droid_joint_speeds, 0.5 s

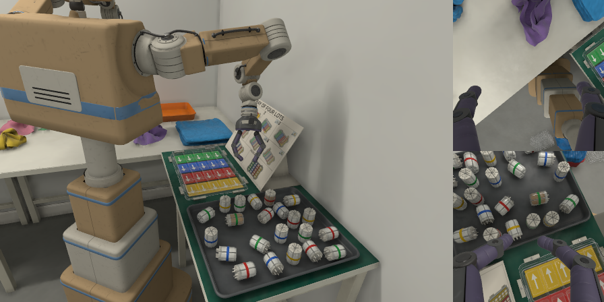R joints 112 54 -145 110 -78 16 28, 191 -468 181, -49 -15 -86, -31 95 0, 33, tips 0 -30 145, 0 20 144. L joints 125 24 -111 91 -84 31 -117, 413 229 373, 0 0 -100, 0 -100 0, 126, tips 0 75 146, 0 -74 147. Torso joints 612. Base. Camera -632 -662 634, 85 28 -45, 34 -94 5

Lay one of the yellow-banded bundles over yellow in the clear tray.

[-0.50, 0.38, 0.11, -0.71, 0.19, 0.65, 0.53, 0.61, 0.000, -0.004, 0.001, 0.000, 0.013, 0.001, 0.00, 0.00, 0.00, 0.00, 0.00, 0.00, 0.00, 0.00, 0.000, 0.000, 0.000, 0.000, 0.000, 0.000, 0.000, 0.000, 0.000, 0.000]
